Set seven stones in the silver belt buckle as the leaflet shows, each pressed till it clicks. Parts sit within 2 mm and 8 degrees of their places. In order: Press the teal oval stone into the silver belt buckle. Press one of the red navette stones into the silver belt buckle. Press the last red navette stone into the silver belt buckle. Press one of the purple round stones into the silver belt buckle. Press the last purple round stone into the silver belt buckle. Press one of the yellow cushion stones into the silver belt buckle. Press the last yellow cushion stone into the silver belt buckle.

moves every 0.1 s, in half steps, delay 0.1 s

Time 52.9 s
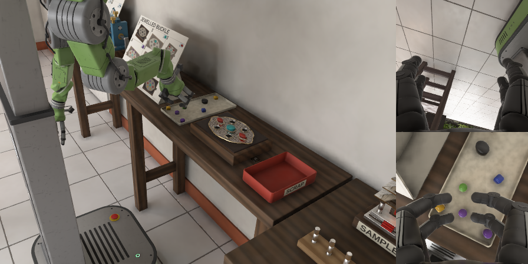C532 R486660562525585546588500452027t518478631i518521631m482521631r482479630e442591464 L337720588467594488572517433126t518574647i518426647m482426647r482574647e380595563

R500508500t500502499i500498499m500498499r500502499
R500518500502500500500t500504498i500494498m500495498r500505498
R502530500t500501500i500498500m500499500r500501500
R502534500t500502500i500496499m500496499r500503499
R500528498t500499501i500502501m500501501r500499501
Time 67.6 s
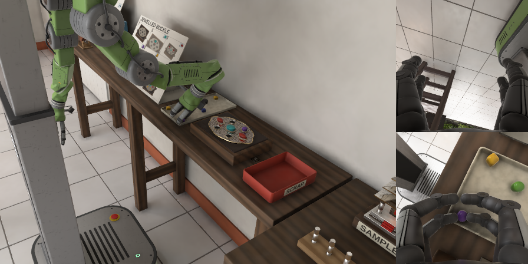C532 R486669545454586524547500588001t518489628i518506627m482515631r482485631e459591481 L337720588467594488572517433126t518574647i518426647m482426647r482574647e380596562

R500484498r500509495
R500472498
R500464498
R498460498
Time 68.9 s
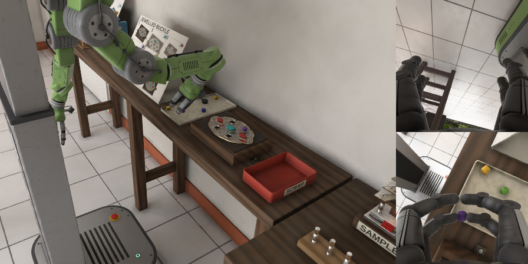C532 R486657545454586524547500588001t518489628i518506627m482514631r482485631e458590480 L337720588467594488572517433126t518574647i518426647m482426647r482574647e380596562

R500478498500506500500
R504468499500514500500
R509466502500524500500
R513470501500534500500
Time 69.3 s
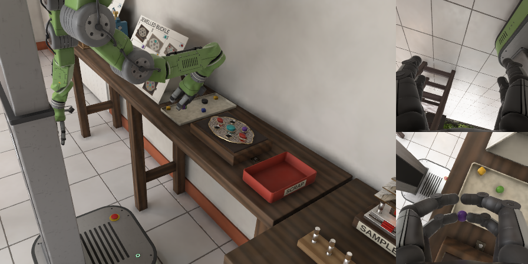C532 R487653545456586527553500584001t518489628i518506627m482514631r482485631e456589479 L337720588467594488572517433126t518574647i518426647m482426647r482574647e380596562

R515478501500538500500
R516484501500540500500
R520488498502540500500
R522490497502538500500
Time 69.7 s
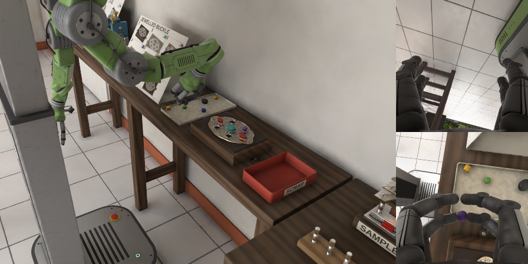C532 R490648546465586538575500567001t518489628i518506627m482514631r482485631e453589475 L337720588467594488572517433126t518574647i518426647m482426647r482574647e380596562

R523490495500538500500
R529490494500540498500
R533488491500540498500
R534488488500538500500
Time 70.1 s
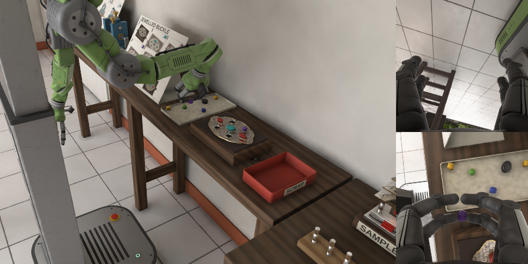C532 R496647545478586546590500543001t518489628i518506627m482514631r482485631e449589471 L337720588467594488572517433126t518574647i518426647m482426647r482574647e380596562

R538488486500538500500
R544490484502540500500
R545490482502540498500
R547490480500540498500
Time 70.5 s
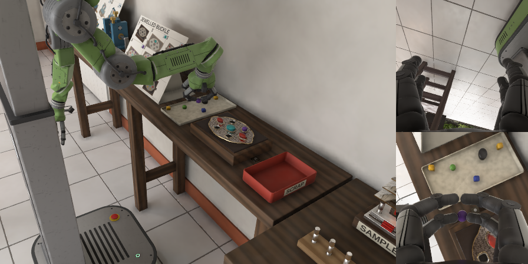C532 R505644543491586551599500516001t518489628i518506627m482514631r482485631e446589469 L337720588467594488572517433126t518574647i518426647m482426647r482574647e380596562

R547490482500540498500
R549492479500540500500
R549494479500538500500
R548494477500538498500
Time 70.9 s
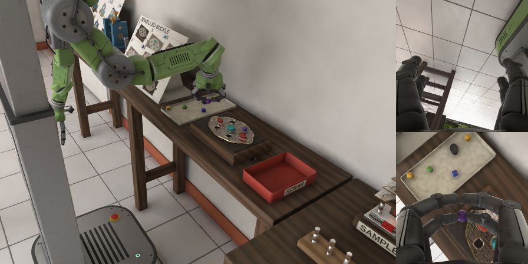C532 R516643539506586551599500488001t518489628i518506627m482514631r482485631e445588468 L337720588467594488572517433126t518574647i518426647m482426647r482574647e380596562

R548494477500540498500
R548494477500540500500
R550494477500540500500
R550498475500540498500
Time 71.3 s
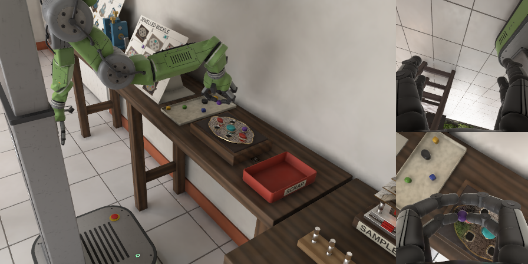C532 R527642534520586548592500461001t518489628i518506627m482514631r482485631e446588468 L337720588467594488572517433126t518574647i518426647m482426647r482574647e380596562

R550502475500540498500
R546518478500536500500
R540540479500532500500
R527550484500522498500
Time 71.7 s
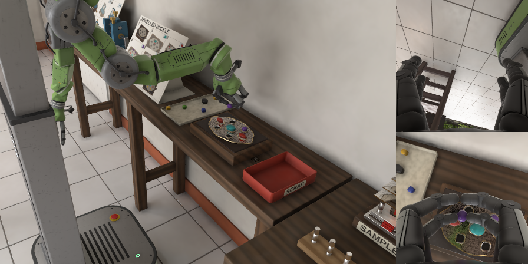C532 R537644530531586541578501438001t518489628i518506627m482514631r482485631e448588469 L337720588467594488572517433126t518574647i518426647m482426647r482574647e380596562

R512542491500512498500
R503526497
hold
hold
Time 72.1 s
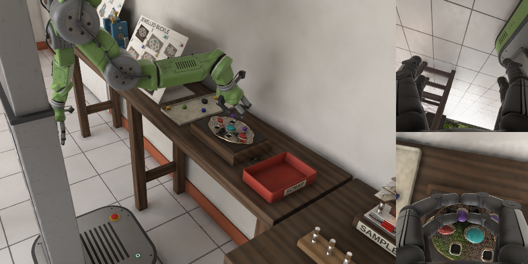C532 R540652528535586538573500432001t518489628i518506627m482514631r482485631e450590470 L337720588467594488572517433126t518574647i518426647m482426647r482574647e380596562

hold
hold
R500508498
R498516498
R498518498
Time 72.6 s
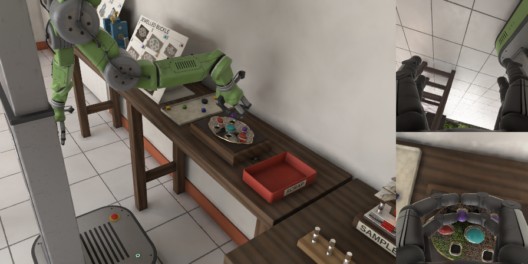C532 R540652528535586538573500432001t518489628i518506627m482514631r482485631e450590470 L337720588467594488572517433126t518574647i518426647m482426647r482574647e380596562

R498516498
R500514498
R500514498
R500512498
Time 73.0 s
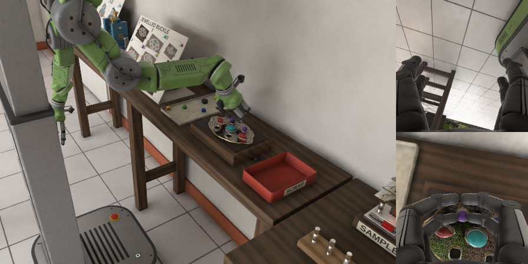C532 R540656528535586538573500432001t518489628i518506627m482514631r482485631e450590470 L337720588467594488572517433126t518574647i518426647m482426647r482574647e380596562

R500512498
R500514498
R500522498m500491496
R500530500
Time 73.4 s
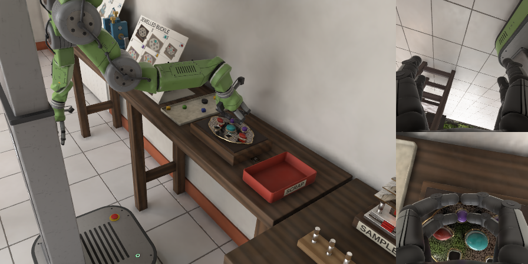C532 R540657528536585538573500432001t518489628i518506627m482515630r482485630e450591470 L337720588467594488572517433126t518574647i518426647m482426647r482574647e380596562

R498534500r500509497
R498534498
R498532498
Rm500491499
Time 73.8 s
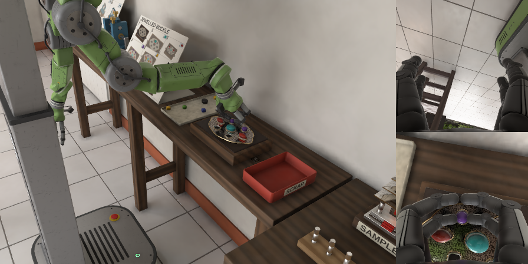C532 R540658528536585538573499432001t518489628i518506627m482515628r482484628e451591471 L337720588467594488572517433126t518574647i518426647m482426647r482574647e380596562

hold
Rm500492499r500509499
R498522498t500498500i500504501m500495500r500506500
R498514498t500494502i500510503m500501502r500500502
R498508498t500491502i500514503m500506503r500495503
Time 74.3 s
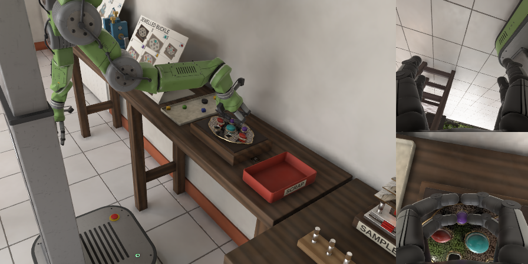C532 R540658528536586537573499432002t518488628i518507627m482515627r482484628e451591471 L337721588467594488572517433126t518574647i518426647m482426647r482574647e380596562

R498500498m500507503r500494503
R498490498t500496501m500507504r500493504
R498478498i500503501m500506504r500493504
R497458503502498498500m500501501r500498501
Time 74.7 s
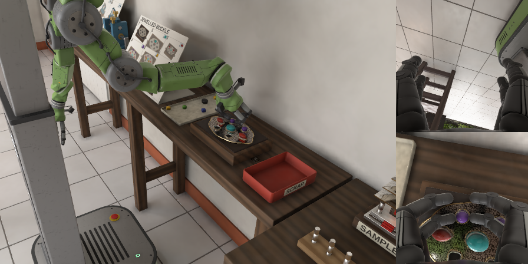C532 R540658528535586537573500432024t518480630i518520630m482520630r482480630e450591471 L337720588467594488572517433126t518574647i518426647m482426647r482574647e380596562

R485450507500494500500
R462446523500484500500m500499499r500501499
R439454540500474500500r500501499
R423468551500468500500
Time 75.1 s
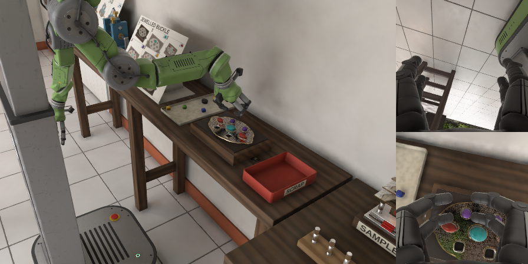C532 R537649531534586539576499436026t518479631i518521631m482522631r482478631e448589470 L337720588467594488572517433126t518574647i518426647m482426647r482574647e380596562

R414480556500464500500
R412488558500464502500
R412492558500464502500
R412494558502462502500
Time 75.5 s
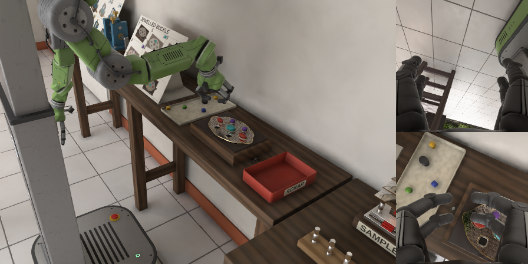C532 R519643542524586545589499455026t518479631i518521631m482521631r482479631e443588467 L337720588467594488572517433126t518574647i518426647m482426647r482574647e380596562

R411500554500462502500
R411506554500464502500
R412512556500464502500
R412516556502464502500
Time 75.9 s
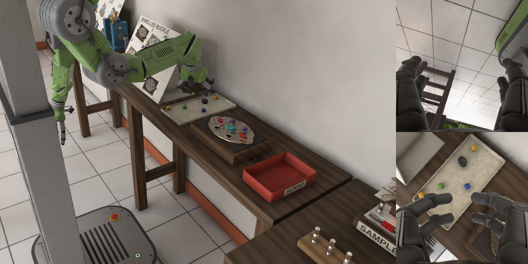C532 R501643554512586550598499479026t518479631i518521631m482521631r482479631e442587466 L337720588467594488572517433126t518574647i518426647m482426647r482574647e380596562

R412520556502464502500
R416528555500466502500
R421540552500468502500
R441554539500476502500
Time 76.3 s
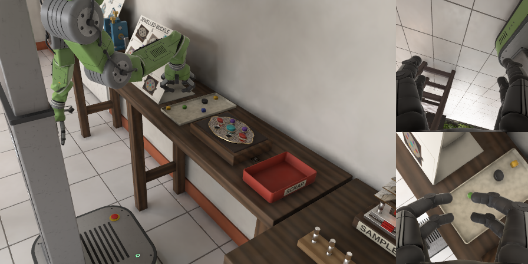C532 R483647565499586551600499504026t518479631i518521631m482521631r482479631e443588468 L337720588467594488572517433126t518574647i518426647m482426647r482574647e380596562

R462562525500484502500
R482552512
R493536504502496500500
R498518498
